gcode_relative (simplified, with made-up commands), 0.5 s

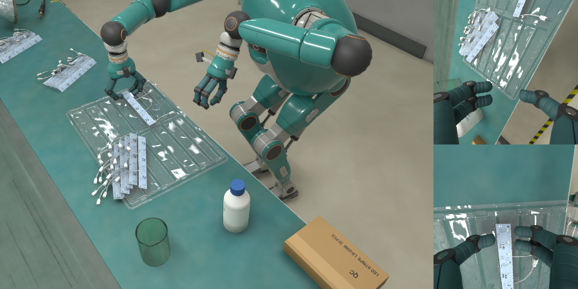R 623 -15 13, -3 0 -100, -99 -16 3, 28, tips 0 -24 129, 12 21 131, -12 20 131. L 468 288 136, 46 15 -87, -74 -47 -48, 39, tips 0 29 129, 12 -28 131, -12 -27 130. Camera 828 1095 861, -31 -64 -70, -90 44 0

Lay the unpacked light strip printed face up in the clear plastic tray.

T1 G91 G1 X-0.9 Y0.4 Z11.0 A0.0 B0.0 C0.0 S47.9
T1 M100 (thumb) 0.0 -7.8 0.0
T1 M100 (index) 0.0 9.1 0.1
T1 M100 (middle) 0.0 9.1 0.1
